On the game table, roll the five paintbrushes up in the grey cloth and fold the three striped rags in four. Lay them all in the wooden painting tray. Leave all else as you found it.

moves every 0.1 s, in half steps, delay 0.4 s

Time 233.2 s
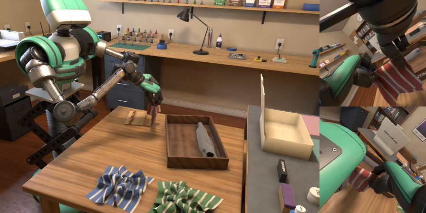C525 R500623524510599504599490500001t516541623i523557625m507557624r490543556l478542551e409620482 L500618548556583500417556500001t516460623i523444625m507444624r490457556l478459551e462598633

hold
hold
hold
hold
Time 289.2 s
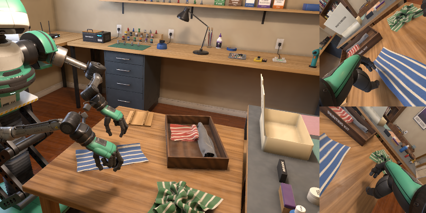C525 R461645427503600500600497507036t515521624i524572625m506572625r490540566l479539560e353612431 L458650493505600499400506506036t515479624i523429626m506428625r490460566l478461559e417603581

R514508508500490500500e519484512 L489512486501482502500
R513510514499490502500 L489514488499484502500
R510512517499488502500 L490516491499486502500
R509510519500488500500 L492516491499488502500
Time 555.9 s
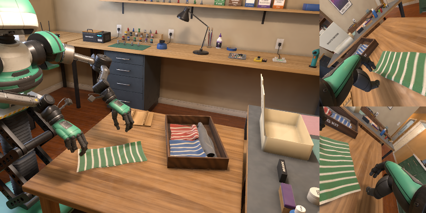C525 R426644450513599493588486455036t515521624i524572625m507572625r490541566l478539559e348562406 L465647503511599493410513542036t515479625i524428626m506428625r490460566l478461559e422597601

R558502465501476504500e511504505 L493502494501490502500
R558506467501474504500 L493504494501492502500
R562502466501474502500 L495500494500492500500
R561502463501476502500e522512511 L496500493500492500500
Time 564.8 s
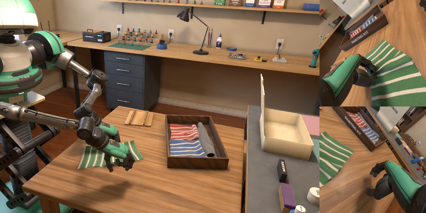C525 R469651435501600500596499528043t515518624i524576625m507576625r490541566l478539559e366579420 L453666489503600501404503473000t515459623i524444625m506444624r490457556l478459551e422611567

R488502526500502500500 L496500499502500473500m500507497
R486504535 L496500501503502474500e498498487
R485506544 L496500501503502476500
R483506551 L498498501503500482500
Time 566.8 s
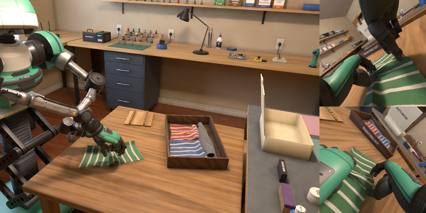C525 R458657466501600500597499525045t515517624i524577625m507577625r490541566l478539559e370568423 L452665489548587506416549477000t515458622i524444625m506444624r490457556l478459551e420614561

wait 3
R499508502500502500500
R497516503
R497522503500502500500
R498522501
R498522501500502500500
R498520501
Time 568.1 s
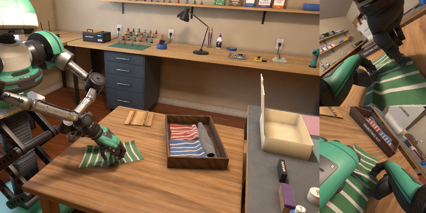C525 R457662467501600500597499523045t515517624i524577625m507577625r490541566l478539559e370571424 L452665489548587506416549477000t515458622i524444625m506444624r490457556l478459551e420614561

R498506499
hold
hold
Rm499500501
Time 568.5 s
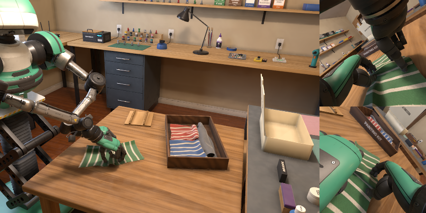C525 R458666467501600500597499523045t515517624i524577625m507576625r490541566l478539559e371573425 L452665489548587506416549477000t515458622i524444625m506444624r490457556l478459551e420614561

Rt500505500i500496500m500495500
Rt500511500i500490500m500490500
Rt500512500i500489500m500489500
Rt501504500i499499500m500499500r500500499
Rt501508498i499498499m500497499r500500497l501500498
R500506500t501509498i499497499m500497499
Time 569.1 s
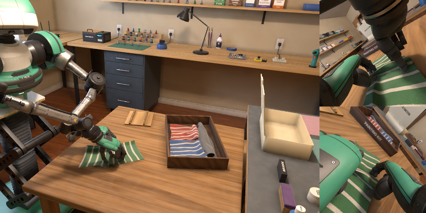C525 R458666467501600500597499523044t515517624i524576625m506576625r490541566l478539559e371574424 L452665489548587506416549477000t515458622i524444625m506444624r490457556l478459551e420614561

Rr500500497l501500497
Ri500498500r500500497
Ri500499500m500499500l500500498
Ri500499500m500499500r500500497l500500498
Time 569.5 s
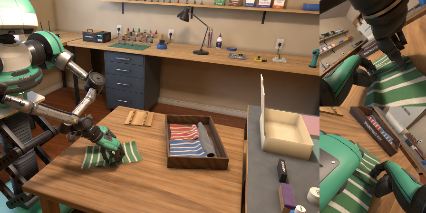C525 R457666467501600500597499523027t515526624i523569625m506568625r490541565l479539559e371574424 L452665489549587506416549477000t515458622i524444625m506444624r490457556l478459551e420614561

Rt500502500i500498500m500498500l500500498
Rr499500497l500501498
Rl500501498
Rt500502500i500498500m500498500r500501498l500501498
Rr500501498
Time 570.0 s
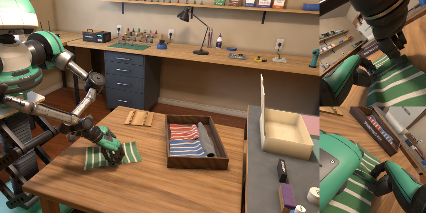C525 R458666467501600500597499523015t515534622i523565624m506564624r491540560l479539555e371575424 L452665489548587506416549477000t515458622i524444625m506444624r490457556l478459551e420614561

Rt500501500r500501499l500501499
Rt500499501m500500501r500501500l500501500
Rt500498501i500500501m500501501r500501501l500500501
Rt500497501r500500503l501499502
Rr500499503l501499503
Rm500500501r500499503l501499503
Rr500499503l500499503
Rt500501500i500499500m500499500r500500503
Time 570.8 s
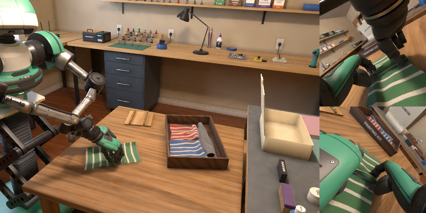C525 R458666467501600500597499523011t515535623i523562625m506561624r490542558l478541552e371575424 L452665489549587506416549477000t515458622i524444625m506444624r490457556l478459551e420614561

Rt501507499i500496499m500497499r500500501
Rt501513496i499493498m500494498r500501498l500501498
Rt501515495i499492497m499493497l501501498
Ri499493498m499493498r500500497l501501498
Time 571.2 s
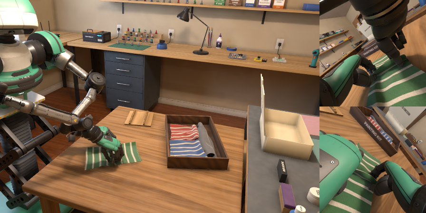C525 R458666467501600500597499523012t515534623i523562625m506561625r490541561l479540556e371574424 L452665489548587506416549477000t515458622i524444625m506444624r490457556l478459551e420614561

Rr499500497l501501498
hold
Rt501512496r500501497l500500498
Ri499494498m500494498r500501498l500500498
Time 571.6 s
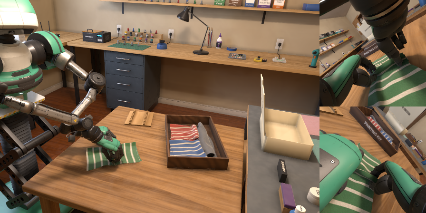C525 R458666467501600500597499523003t516540622i523558624m506558624r490541561l478540555e371575424 L452665489548587506416549477000t515458622i524444625m506444624r490457556l478459551e420614561

R498502499r500501498
Rr500501499l500501499
Rt501513495
Ri500493498m500494497
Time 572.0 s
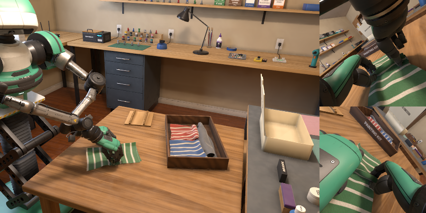C525 R458666467501600500597499523002t515540622i523557624m506557624r490542557l479541552e371574424 L452665489549587506416549477000t515458622i524444625m506444624r490457556l478459551e420614561

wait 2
Rt501513495
hold
R499500502 L500494500
R499496502 L500490500500502500500
R500490500 L500484500500504500500
R500484500502502499500 L499480502
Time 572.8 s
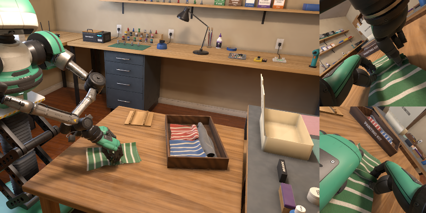C525 R457666467501600500597499523001t516540623i524556624m506556624r490543556l478542551e371574424 L452665489549587506416549477000t515458622i524444625m506444624r490457556l478459551e420614561

R500478500 L499474502500504500500
R500476500 L498472501500504500500
R500472500500502500500 L498468499500504500500
R498468499502504499500 L500464500501504498500e513480506
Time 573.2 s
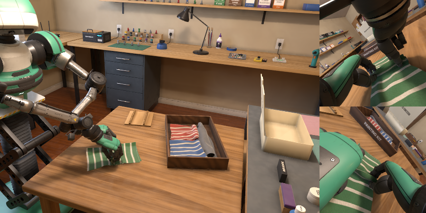C525 R457664467501600500597499523001t516540623i524556624m506556624r490543556l478542551e371574424 L452663489549587505415549479000t515458622i524444625m506444624r490457556l478459551e421613562

R497462497502504499500 L500458500501504498500
R497458497502504499500 L499456498502504499500
R497456495501504498500e488474490 L497454497502504499500
R497458497501504496500e486472490 L499454498503504497500
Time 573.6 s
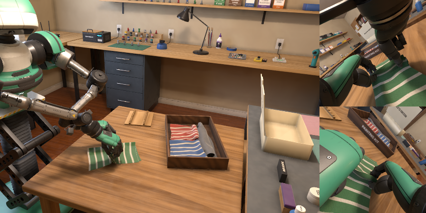C525 R458660467502600501598498521001t516540623i524556624m506556624r490543556l478542551e369571423 L452658489549587504415548481000t515458622i524444625m506444624r490457556l478459551e422611564

R495460496 L499454496
R495464494502504499500 L499456496503504497500
R493460494502506499500 L496454493503506497500
R490458491501508498500 L495456490501506496500
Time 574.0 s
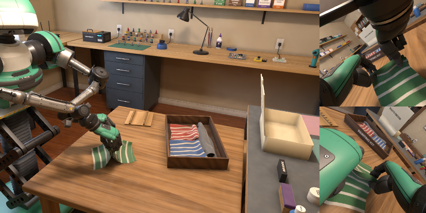C525 R457652466503600503598496518001t516540623i524556624m506556624r490543556l478542551e367567420 L452649489550587504415550484000t515458622i524444625m506444624r490457556l478459551e425607565

R487458488501508496500 L493456488501508496500e510476495
R484460485501510496500 L492458485503510497500
R480464482501512498500 L489460482503514497500
R478466481501514498500 L487464480501516498500
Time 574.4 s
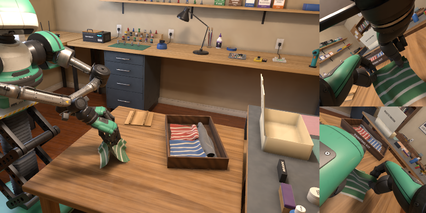C525 R456642465505600504599494514001t516540623i524556624m506556624r490543556l478542551e364563418 L452638487552585503415552488000t515458622i524444625m506444624r490457556l478459551e426603565

R477470479500514500500e473478486 L487466480501514498500
R477474479500514500500 L487472480502514499500
R476476481500514500500 L489476480501514498500
R478480481501514498500 L490480483501512498500
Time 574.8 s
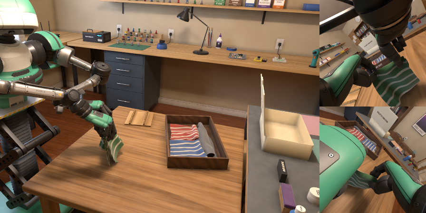C525 R452634461508600504599492506001t516540623i524556624m506556624r490543556l478542551e359559414 L450629484554584500416554496000t515458622i524444625m506444624r490457556l478459551e428599564

R480480484501512498500 L492482485501510498500
R482480484498512499500 L491484487500510500500
R484482485498510499500 L491486487500508500500
R485484487500508500500 L493486490501508498500
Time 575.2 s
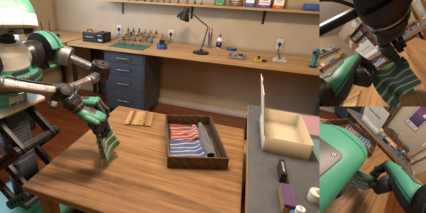C525 R448629457509599503599491496001t516540623i524556624m506556624r490543556l478542551e353556411 L447624479555583495417555505000t515458622i524444625m506444624r490457556l478459551e429596563

R486486490500508500500 L495488490501508498500
R488486490500508500500 L494488492500506500500
R490490491500506500500 L496490493500504500500
R492492493500506500500 L495492494500504500500
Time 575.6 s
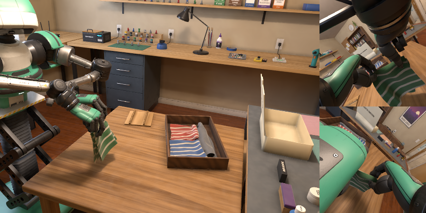C525 R444625454511599502599490489001t516540623i524556624m506556624r490543556l478542551e348555408 L446621476555583492417555510000t515458622i524444625m506444624r490457556l478459551e429594562

R495494496
hold
hold
R500500500
